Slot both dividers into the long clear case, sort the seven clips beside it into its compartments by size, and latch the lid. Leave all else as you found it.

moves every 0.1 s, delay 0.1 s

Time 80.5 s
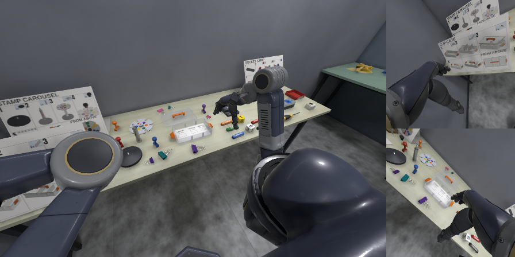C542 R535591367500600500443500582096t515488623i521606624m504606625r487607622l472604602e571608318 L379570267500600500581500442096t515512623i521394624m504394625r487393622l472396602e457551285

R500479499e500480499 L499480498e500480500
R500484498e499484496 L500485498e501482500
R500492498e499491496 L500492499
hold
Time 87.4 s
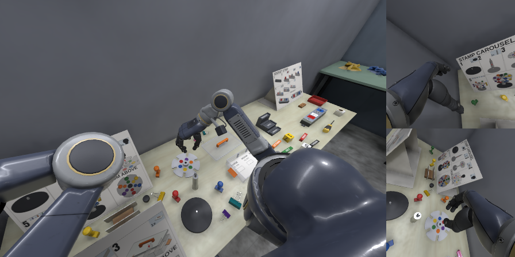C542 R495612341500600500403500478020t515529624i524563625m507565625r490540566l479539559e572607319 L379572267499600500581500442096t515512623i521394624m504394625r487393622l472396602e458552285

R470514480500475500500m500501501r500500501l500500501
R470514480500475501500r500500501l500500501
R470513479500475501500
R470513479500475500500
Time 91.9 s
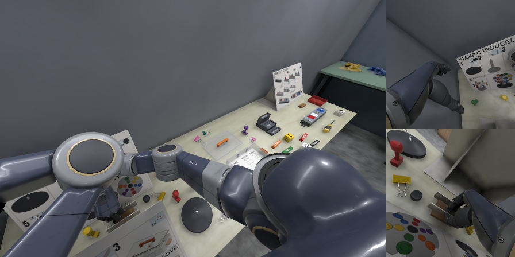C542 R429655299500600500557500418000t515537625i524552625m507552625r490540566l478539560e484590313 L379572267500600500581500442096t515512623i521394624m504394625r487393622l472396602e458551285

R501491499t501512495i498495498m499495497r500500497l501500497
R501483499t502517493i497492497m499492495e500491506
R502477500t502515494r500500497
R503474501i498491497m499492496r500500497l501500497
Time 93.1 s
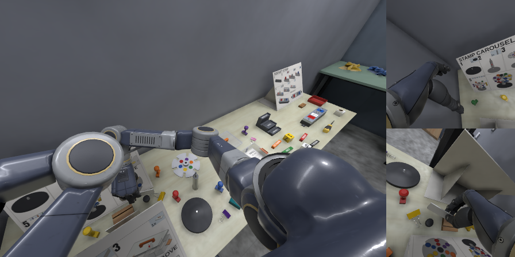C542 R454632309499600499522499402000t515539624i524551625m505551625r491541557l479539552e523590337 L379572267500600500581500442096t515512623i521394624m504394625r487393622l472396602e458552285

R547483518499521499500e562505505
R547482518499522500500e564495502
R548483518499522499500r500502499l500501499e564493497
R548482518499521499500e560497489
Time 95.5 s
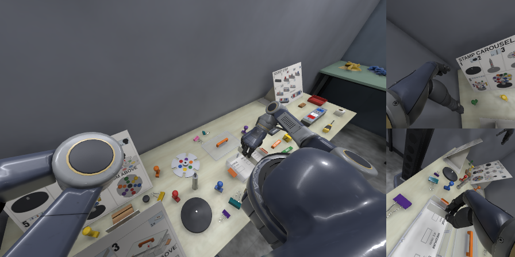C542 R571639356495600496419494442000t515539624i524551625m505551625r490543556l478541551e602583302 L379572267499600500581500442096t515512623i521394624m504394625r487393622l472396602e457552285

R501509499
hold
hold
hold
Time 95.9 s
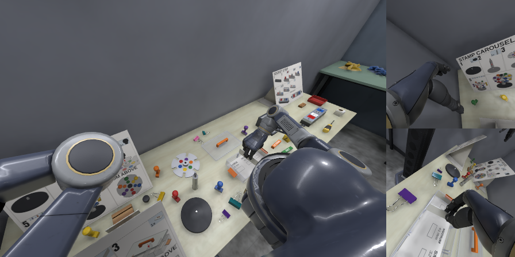C542 R573643357495600497419495442000t515539624i524550625m506552626r490543556l478542551e601585303 L379572267500600500581500442096t515512623i521394624m504394625r487393622l472396602e457552285

hold
hold
R499498499
R498498499
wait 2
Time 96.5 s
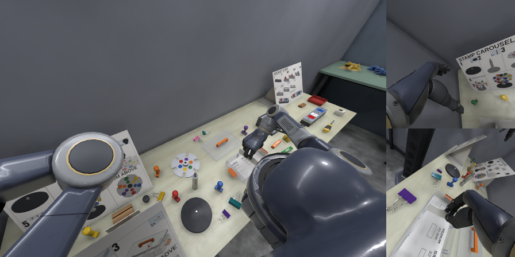C542 R572643357496600497419495442000t515539624i524550625m506552626r490543556l478542551e601585303 L379572267499600500581500442096t515512623i521394624m504394625r487393622l472396602e457552285

hold
R499499499499503501500
R499500499498506502500
R499500499498507503500
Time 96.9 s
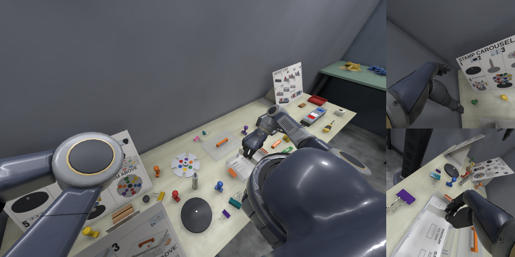C542 R572643357494600496416493446000t515539624i524550625m506552626r490543556l478542551e601585302 L379572267500600500581500442096t515512623i521394624m504394625r487393622l472396602e457552285

R499499499499506502500
R500499499499504501500
hold
hold
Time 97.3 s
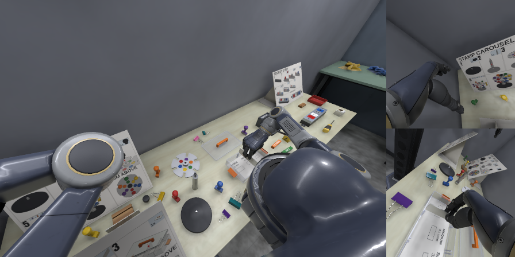C542 R572643357492599494413490451000t515539624i524550625m506552626r490543556l478542551e601586302 L379572267499600500581500442096t515512623i521394624m504394625r487393622l472396602e457552285

R499499498
hold
hold
R500500499
Ri497492496m500492495
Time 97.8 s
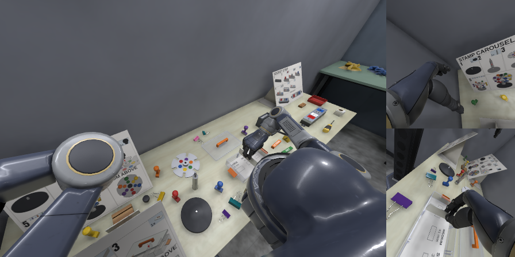C542 R572643357492599494413490451000t515539624i524550625m506552626r490543556l478542551e601586302 L379572267499600500581500442096t515512623i521394624m504394625r487393622l472396602e457552285

R500502499
R500504499
R499505498
R499505498
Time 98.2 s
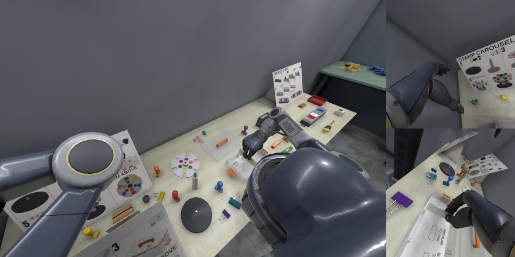C542 R572645357492599494413490451000t515539624i524551625m507552625r490543556l478542551e600587302 L379572267499600500581500442096t515512623i521394624m504394625r487393622l472396602e457552285

R500505499
R500505499
R499505499
R500505498
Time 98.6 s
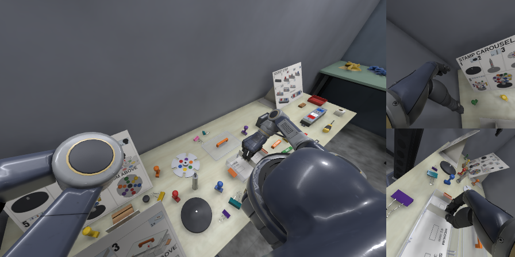C542 R572648357492599495413490451000t515539624i524551625m507552625r490543556l478542551e600588302 L379572267499600500581500442096t515512623i521394624m504394625r487393622l472396602e457552285

R500505498
R500505498e500499502
R500504499t503515495
hold
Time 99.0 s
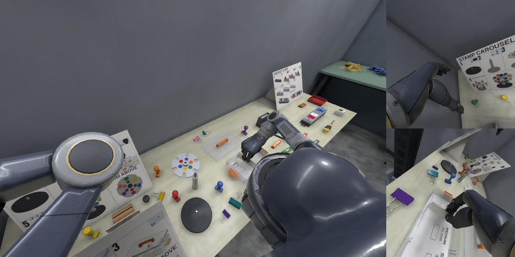C542 R572649357492599494413490451000t515539624i524550625m507552625r490543556l478542551e600588302 L379572267500600500581500442096t515512623i521394624m504394625r487393622l472396602e457552285

hold
hold
R500499498501499500500
R500496498501498499500
R501495498502497499500
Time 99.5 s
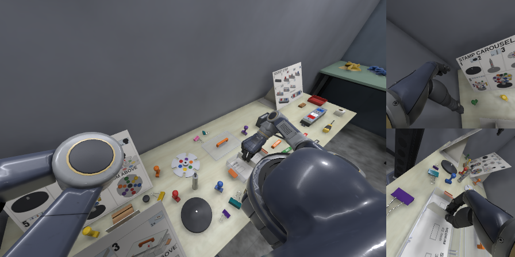C542 R572649357492600495414491450000t515539624i524550625m507552625r490543556l478542551e600588302 L379572267499600500581500442096t515512623i521394624m504394625r487393622l472396602e457552285

R501496497506498503500
R501498496509500506500
R501499496511500507500
R502499496510500507500
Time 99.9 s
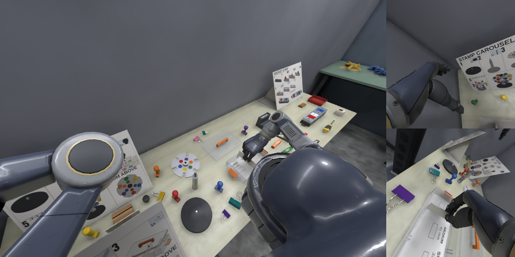C542 R572648356486599506415491447000t515539624i524550625m507551625r490543556l478542551e602590296 L379572267499600500581500442096t515512623i521394624m504394625r487393622l472396602e457551285

R501501497506500504500
R500503498
R499504499
R499504499
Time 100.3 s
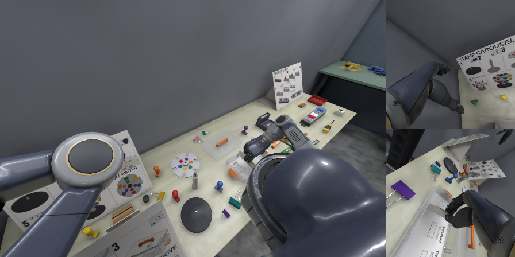C542 R572649356483598511416491447000t515539624i524550625m507551625r490543556l478542551e602592293 L379572267500600500581500442096t515512623i521394624m504394625r487393622l472396602e457552285

hold
hold
R500500498
R501505499
R501511499
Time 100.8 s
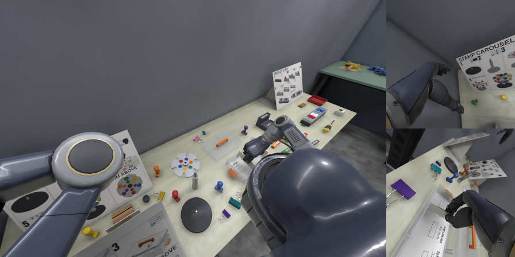C542 R572650356483598511416491447000t515539624i524550625m507551625r490543556l478542551e601593294 L379572267499600500581500442096t515512623i521394624m504394625r487393622l472396602e457552285

R500513499500500501500t503516494i498493497m498493496e497502504
R500512499t502512496i498495498m499494498
R500506499500500500500t501504499i499498499m500498499
R500501499t500499500i500501500m501500500
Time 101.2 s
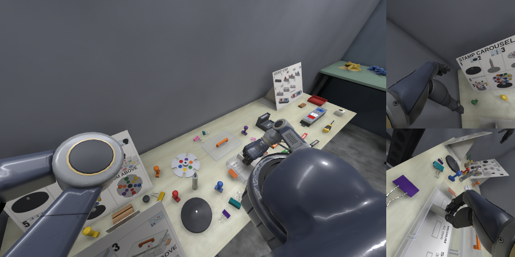C542 R572656356482598511416490447000t515539624i523551625m506552625r490543556l478542551e600594294 L379572267500600500581500442096t515512623i521394624m504394625r487393622l472396602e457552285

Rt500498500i501502500m500502499
Rt500497500i500503500m500503499
Rt500496500i500504500m500504499
Rt500494500i500508500m500509500r500498504l501498503
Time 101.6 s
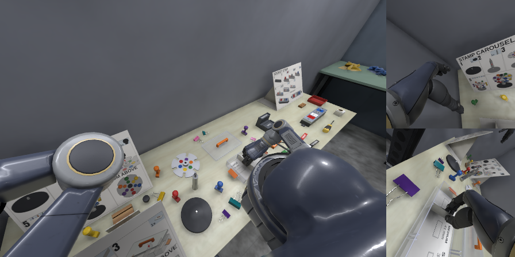C542 R573656356482598511416490447003t515536624i524554625m507555625r490543556l478542551e600594295 L379572267500600500581500442096t515512623i521394624m504394625r487393622l472396602e457552285

Rt500496500i500508500r500499504l500499503
Rm499505501r500498507l501498506
R500498499l500499504
R500491499r500500504
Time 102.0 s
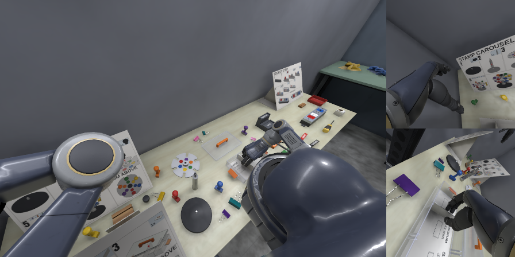C542 R573656356482598511416490447016t515531624i524562625m507563625r490541561l478540555e600594295 L379572267499600500581500442096t515512623i521394624m504394625r487393622l472396602e457552285

R500482499i500500501r500500502l500500502
R499474498r500500502
R498469498500499500500t500497500i500503500m500503500l501500502
R495463497500495499500i500503500r500500502e507483503
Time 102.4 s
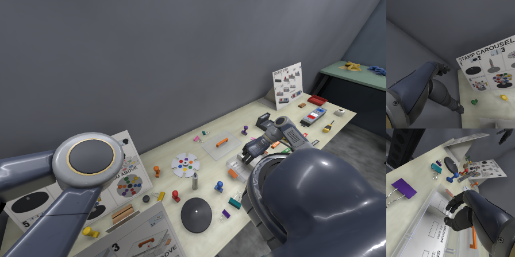C542 R572650356482598511416490447016t515531624i524562626m506563625r490541564l478540558e602592294 L379572267499600500581500442096t515512623i521394624m504394625r487393622l472396602e457552285

R491457495500491499500e507478507
R487453493499489499500e506476509
R482453491499487499500e506467512
R472460487499485498500e506458512
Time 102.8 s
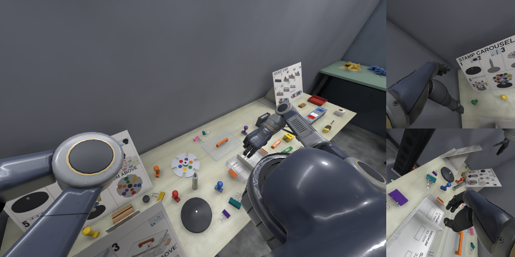C542 R568629354483598508424492436022t515528624i524565626m506565625r490541566l479540559e605579297 L379572267499600500581500442096t515512623i521394624m504394625r487393622l472396602e457552285

R463469482499484498500e503457513
R456481478499485499500e498473514
R452490477499486499500e494489516
R451496477500487499500e492499517
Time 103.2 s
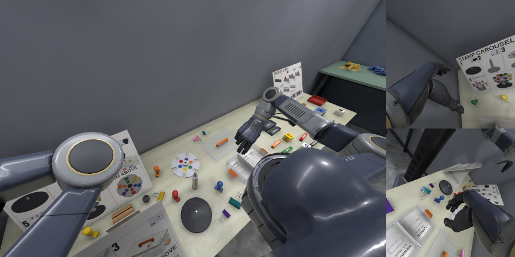C542 R551617346485599503441493420022t515528624i524565626m506565625r490541566l479540559e605566303 L379572267499600500581500442096t515512623i521394624m504394625r487393622l472396602e457552285

R452498477500487499500e488502522
R452499476500487499500e485503525
R451500476500487499500e480502530
R451499476500487499500e477501532
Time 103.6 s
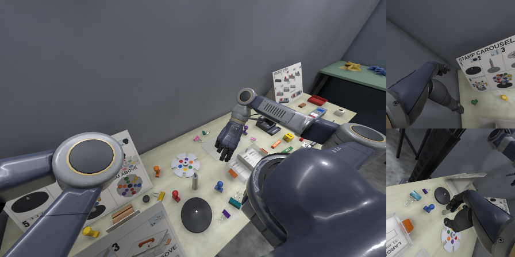C542 R533617338487599500455494411022t515528624i524565626m506565625r490541566l479540559e601567310 L379572267499600500581500442096t515512623i521394624m504394625r487393622l472396602e457552285

R451499476500488499500e472501534
R451499476500488499500e467500535
R452499476500487499500e460500536
R452499476501487499500e457500534
